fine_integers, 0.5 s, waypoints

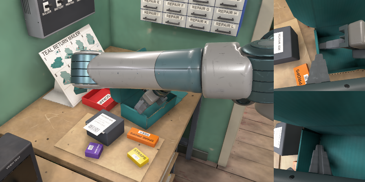R 616 128 20, 11 71 -70, 12 -70 -70, 0. L 554 135 88, 51 9 -86, 17 -99 0, 0. Base. Camera -111 738 794, 63 -54 -56, -65 -76 2
61630,12786,1960,-23462,-877,-1915,0,55401,13509,8848,-29708,-2522,-8274,0,0,0,0

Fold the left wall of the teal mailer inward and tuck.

61660,12405,2488,-23381,-892,-1803,0,55399,13632,6903,-29840,-2526,-7966,0,7,9,6
